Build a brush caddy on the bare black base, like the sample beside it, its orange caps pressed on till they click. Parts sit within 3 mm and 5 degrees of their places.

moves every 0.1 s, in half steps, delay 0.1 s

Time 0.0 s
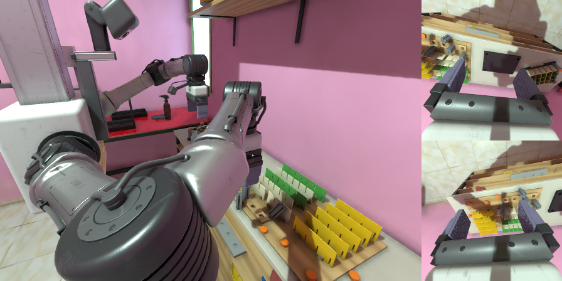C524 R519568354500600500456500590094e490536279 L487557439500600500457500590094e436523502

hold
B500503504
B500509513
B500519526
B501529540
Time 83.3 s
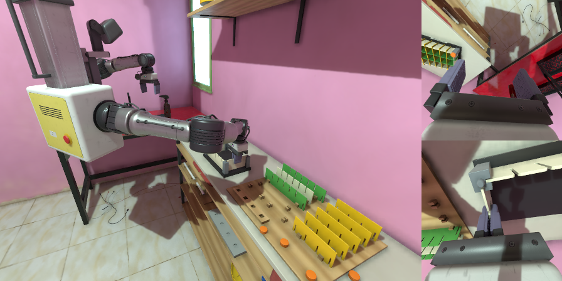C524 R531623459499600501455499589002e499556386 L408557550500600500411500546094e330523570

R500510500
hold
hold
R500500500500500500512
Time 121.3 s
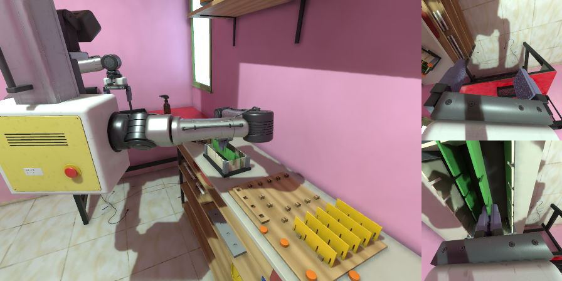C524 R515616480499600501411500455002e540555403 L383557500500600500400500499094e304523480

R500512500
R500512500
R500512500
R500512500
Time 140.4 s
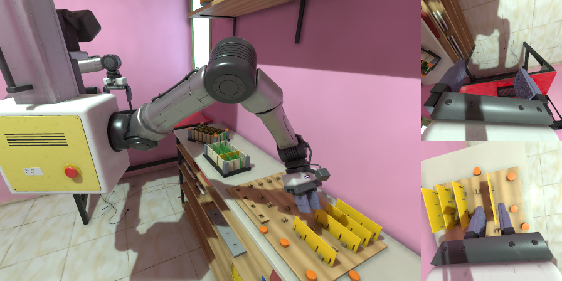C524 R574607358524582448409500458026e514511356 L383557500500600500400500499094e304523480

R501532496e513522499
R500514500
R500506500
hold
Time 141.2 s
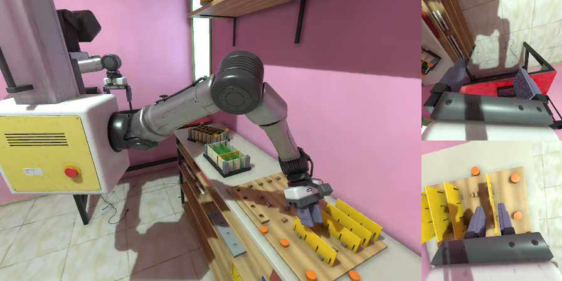C524 R576615356524582448409500458026e517514356 L383556500500600500400500499094e304523480

R511532478
R509528482
R504520489
R503510493
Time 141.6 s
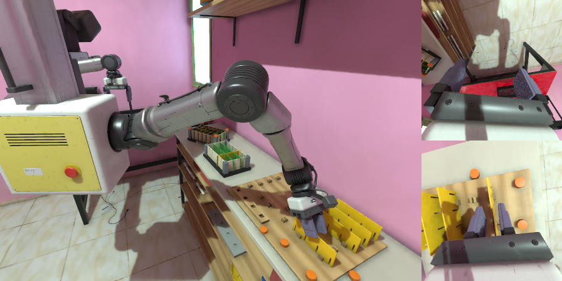C524 R578620352524582448409500458026e519519356 L383557500500600500400500499094e304523480

hold
R500500500
R499500502500500500474
hold
R500500500
hold
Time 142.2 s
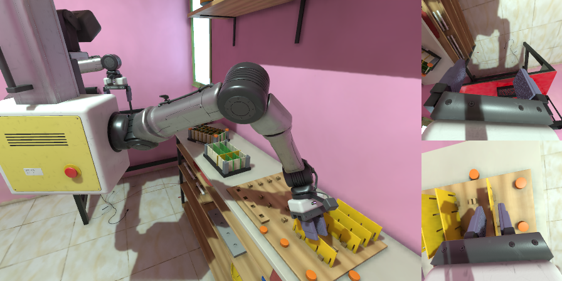C524 R578621352524582448409500458026e520520356 L383557500500600500400500499094e304523480

hold
hold
hold
hold
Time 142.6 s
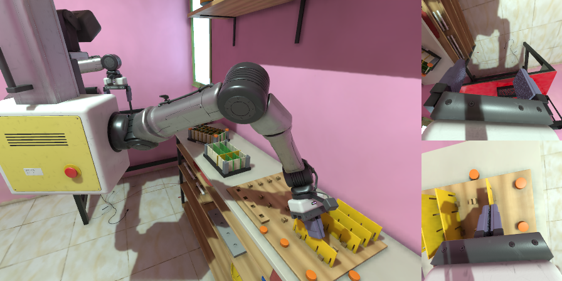C524 R578621352524582448409500458003e520520356 L383557500500600500400500499094e304523480

hold
hold
R500480500
R500458500
R500432500
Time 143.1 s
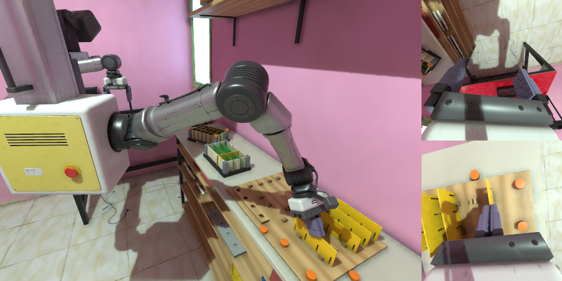C524 R578619352524582448409500458002e519519356 L382557500500600500400500499094e304523480

R500416500e461454484
R500402500e455448484
R498402506e456450491
R487422527500508500500e471458508
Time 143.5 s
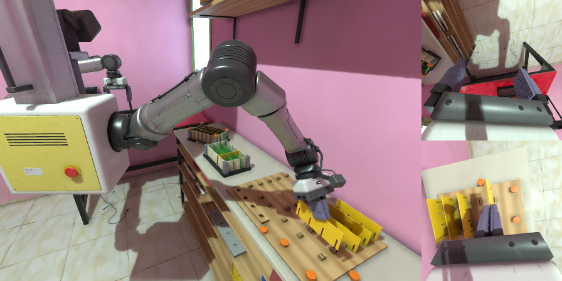C524 R578599352525582448409500457002e510507353 L383557500500600500400500499094e304523480

R475450552500518500500
R462478579500528500500
R452494597500534500500
R449502605500538500500
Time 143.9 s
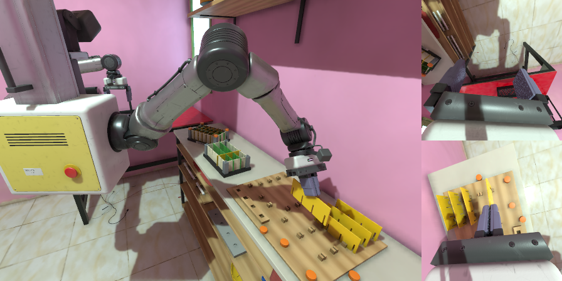C524 R572592364517582445404500470002e509502357 L383557500500600500400500499094e304523480

R448502606500538500500
R448502606500538500500
R448502608502538501500
R447502610502538501500
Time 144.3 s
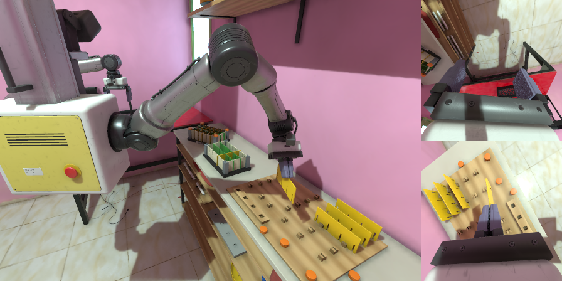C524 R560592388501582442400501500002e515502371 L383557500500600500400500499094e304523480

R447502610502538501500
R450502609500538500500
R450502609500540500500
R450502609500538500500
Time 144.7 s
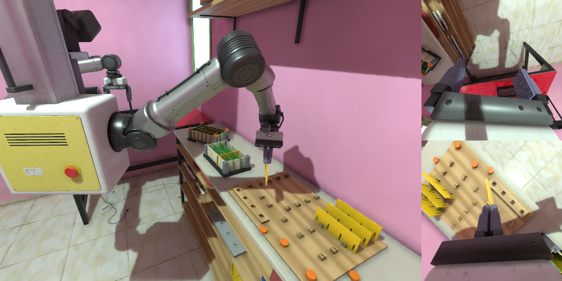C524 R549592411486582444404501526002e521505381 L383557500500600500400500499094e304523480

R447502610502538501500
R449502611502538501500
R449502611502538501500
R450502609502538501500
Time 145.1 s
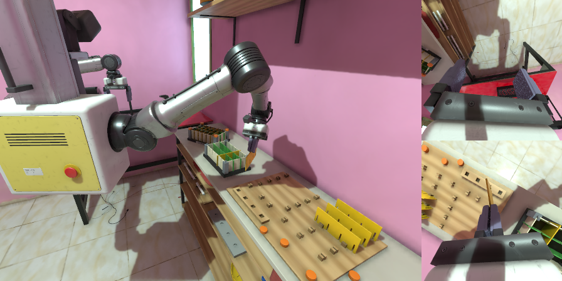C524 R539592433472582450414501550002e527511391 L383557500500600500400500499094e304523480

R450502609500538500500
R451502612500538500500e521538556
R450502614502540501500e518538557
R450500614503540499500
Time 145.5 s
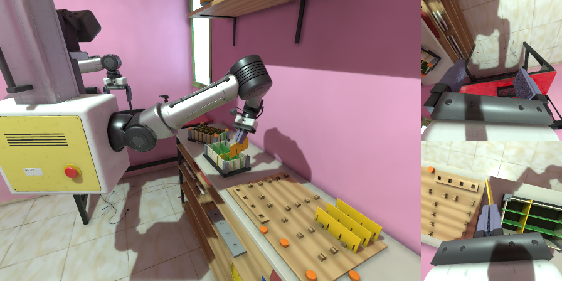C524 R529592453461582457427501569002e530517400 L383557500500600500400500499094e304523480

R451502610503538499500
R457504597502538501500
R465508581502536501500e502522542
R475526561502524501500e501518541
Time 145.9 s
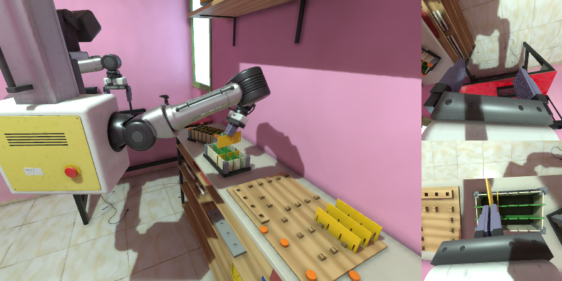C524 R519593475450582471451501587002e533526412 L382557500500600500400500499094e304523480

R483544543
R490544524
R496532509501500498500
R502516501
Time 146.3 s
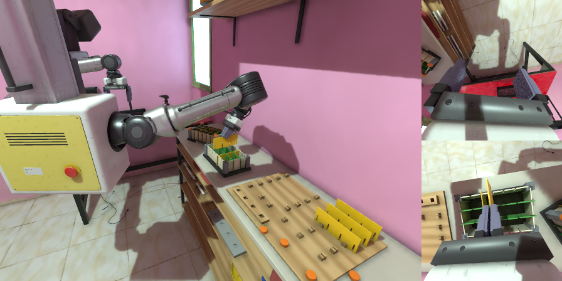C524 R516601481449582473454500589002e533530419 L382557500500600500400500499094e304523480

hold
hold
hold
hold
R502502501499502502500
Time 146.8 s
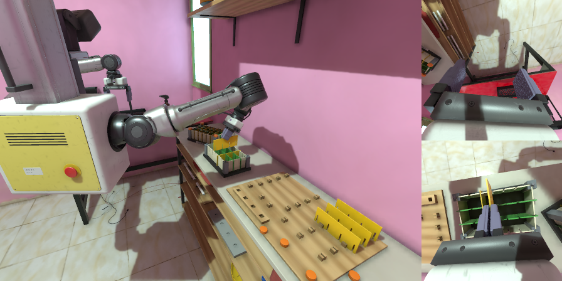C524 R516601481449582474454500589002e533530419 L382557500500600500400500499094e304523480

R504506501501502503500
R503510499
R502510501
R500512500
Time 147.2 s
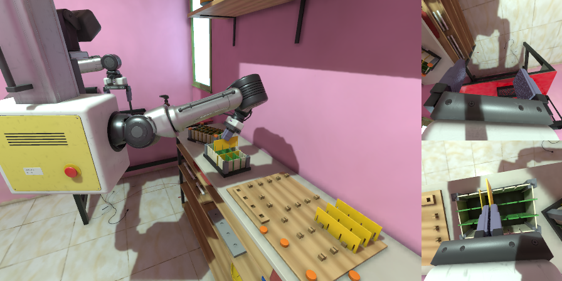C524 R517603481448582474455499589002e534532419 L383557500500600500400500499094e304523480

R500512500
R500512500
R500510500
R500510500
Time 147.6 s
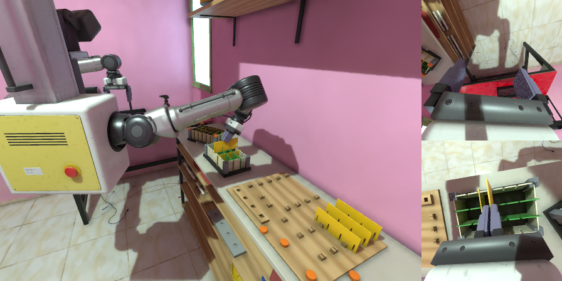C524 R517605481448582474455499589002e534533419 L383557500500600500400500499094e304523480

R500510500
R500512500
R500512500
R500512500
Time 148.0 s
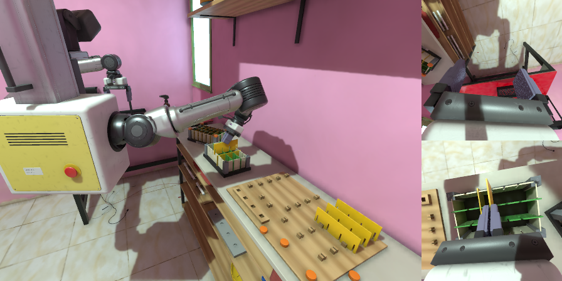C524 R517608481448582474455499589002e534534420 L383557500500600500400500499094e304523480

R500510500
R500510500
R500512500
R500512500
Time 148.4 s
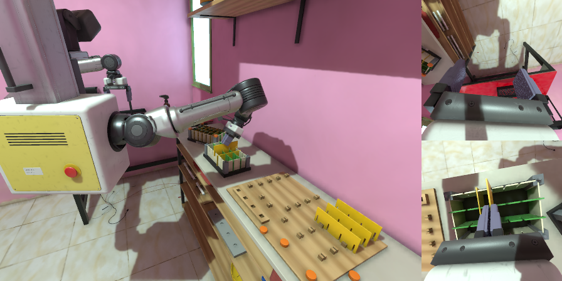C524 R517610481448582474455500589002e534535420 L383557500500600500400500499094e304523480

R500512500
R500510500
R500512500
R500512500
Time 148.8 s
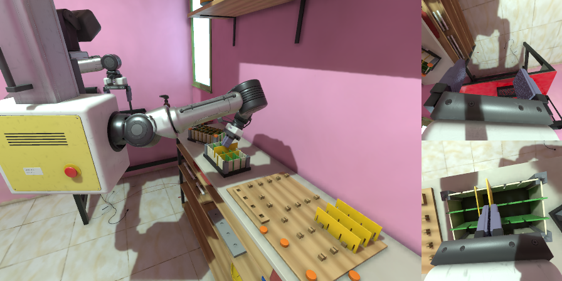C524 R517612481448582474455499589002e534536421 L383557500500600500400500499094e304523480

R500512500
R500510500
R500510500
R500512500
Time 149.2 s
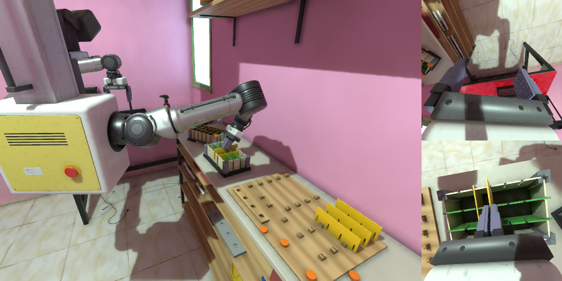C524 R517615481448582474455499589002e535537422 L383557500500600500400500499094e304523480

R500512500
R500512500
R500510500
R500512500
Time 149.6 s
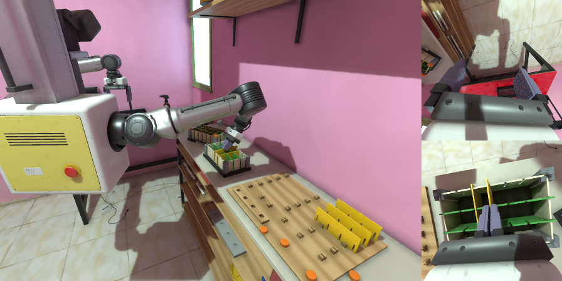C524 R517617481448582474455499589002e535538422 L383557500500600500400500499094e304523480

R502512501
R502510501
R500510500
hold
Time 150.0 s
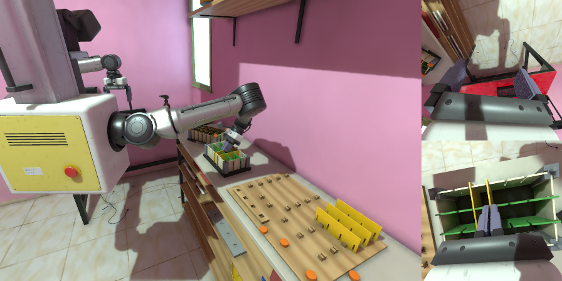C524 R517619481448582474455499589002e535539423 L383557500500600500400500499094e304523480

hold
hold
R500502500500500500512
hold
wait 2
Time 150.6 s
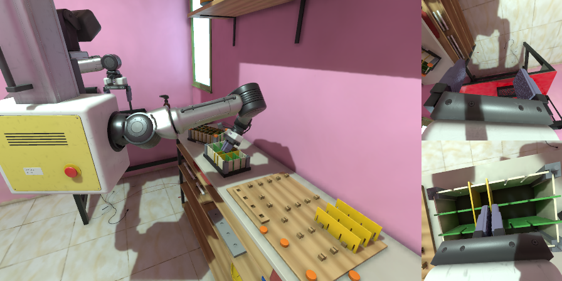C524 R517620481448582474455500589010e535539423 L383557500500600500400500499094e304523480

hold
hold
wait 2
R500480500
R500458500e499480487
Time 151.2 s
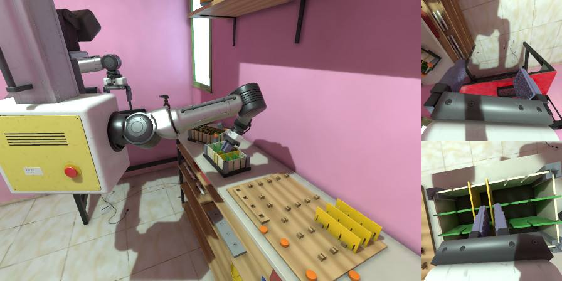C524 R517619481448582474455500589014e535539423 L382557500500600500400500499094e304523480

R503432499e498470478
R507422494500498500512e498466473
R519436473500490500500e501474466
R537462452500480500500e502482462
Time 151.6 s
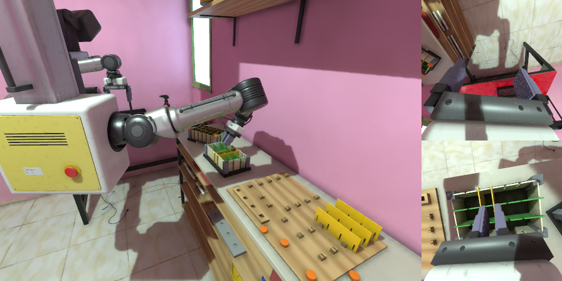C524 R519605479449582474453499588014e534533417 L383556500500600500400500499094e304523480

R557484428498472499500e504488458
R569494414498466499500e499480459
R577500406498462499500e496472462
R578500404500462500500e492466467
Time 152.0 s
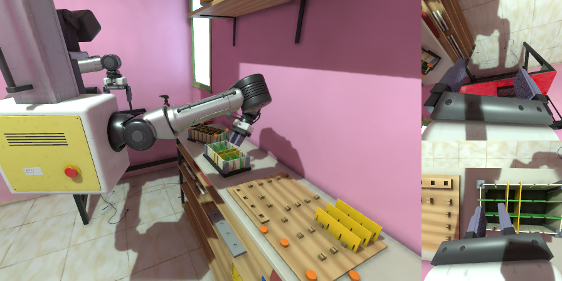C524 R532603463456582463435499576026e535529409 L383557500500600500400500499094e304523480

R579500405500462500500
R579502407498462499500
R579500405498460499500
R579500405498460499500
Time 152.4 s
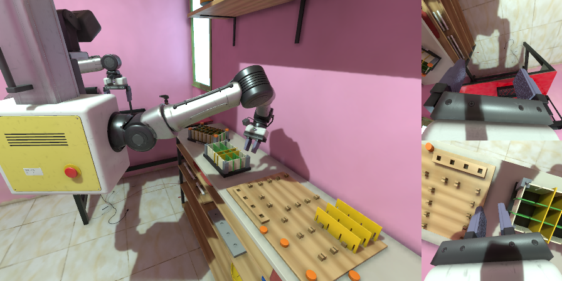C524 R546603446466582454419499559026e533524404 L383557500500600500400500499094e304523480

R579500407498460499500
R580500407499462497500
R580500407501462498500e489476478
R580500407501462498500
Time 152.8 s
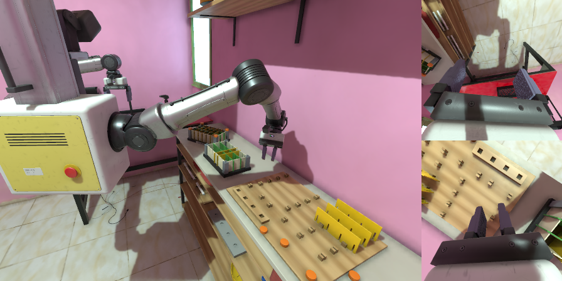C524 R564603425481582446405499532026e531519397 L383556500500600500400500499094e304523480

R580500407500460500500
R580500409498460499500
R580500409499460497500
R580500409501462498500
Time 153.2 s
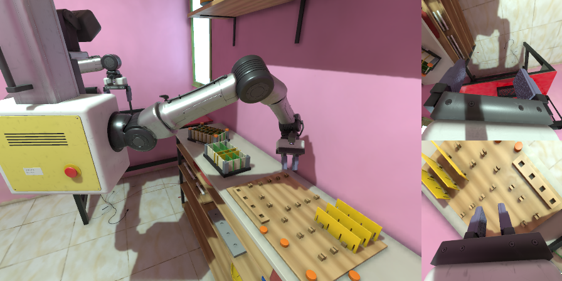C524 R580603406496582443400499505026e530517391 L383557500500600500400500499094e304523480

R580498409501462498500
R582498410501462498500
R582498410499460497500
R578500413499460497500
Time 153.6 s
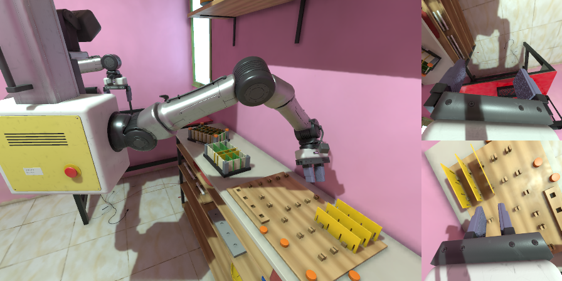C524 R596603387512582444402500479026e530518385 L383557500500600500400500499094e304523480

R567504424501462498500
R557510439501468498500
R541528458500480500500
R525546476498490499500
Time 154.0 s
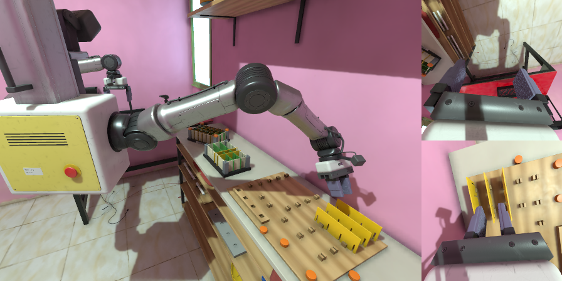C524 R607606374523582448409500459026e531523380 L383557500500600500400500499094e304523480

R513546490
R505532498
R503514499
R500504500
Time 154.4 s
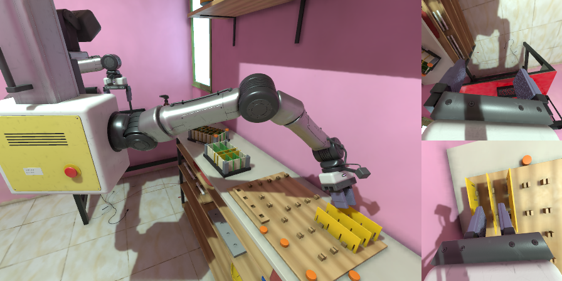C524 R609613373524582448409500458026e533528381 L382556500500600500400500499094e304523480

R500500500
hold
R503502499
R505512493
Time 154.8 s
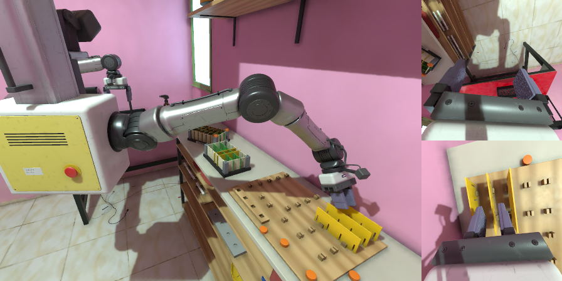C524 R609613373524582448409500458026e533528381 L382557500500600500400500499094e304523480

R510522487
R510532480
R511534478
R509530482
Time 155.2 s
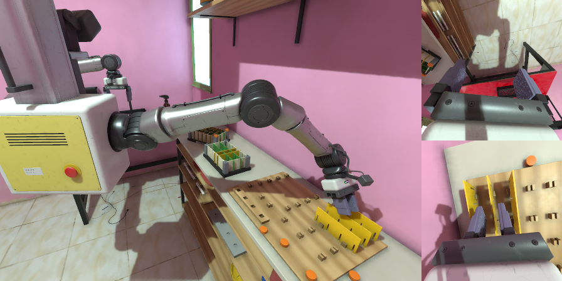C524 R611619369524582448409500458026e535533382 L383557500500600500400500499094e304523480

R507520488
hold
R501502498
hold
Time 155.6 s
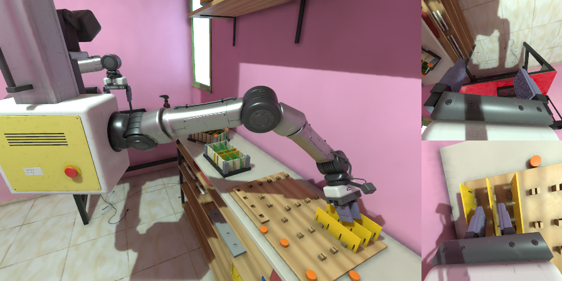C524 R612621368524582448409500458026e535535382 L383557500500600500400500499094e304523480

R500500500500500500474
hold
R500500500
hold
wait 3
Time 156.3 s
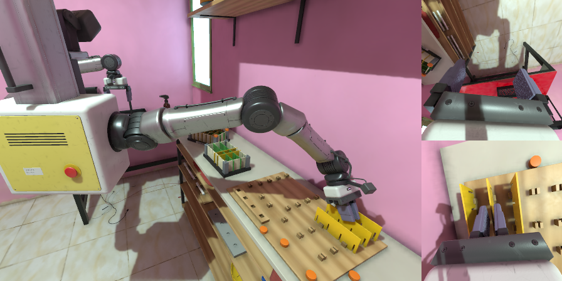C524 R612621368524582448409500458004e535535382 L383557500500600500400500499094e304523480

hold
hold
hold
R500482500
R500462500e491472496
